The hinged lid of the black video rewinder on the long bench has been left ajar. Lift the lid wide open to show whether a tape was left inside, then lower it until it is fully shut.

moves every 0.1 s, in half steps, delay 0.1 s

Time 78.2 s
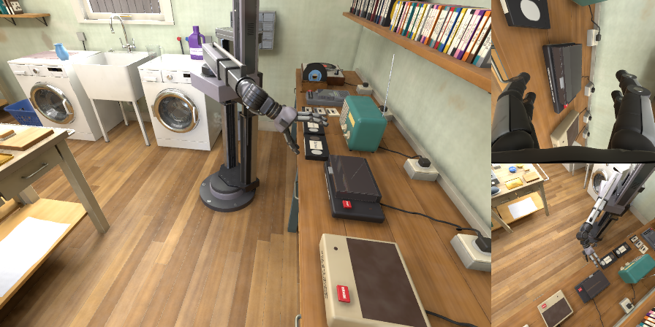C536 R558607441583554486554416491126t518426646i518574647m482574647r482426647e499573474

done
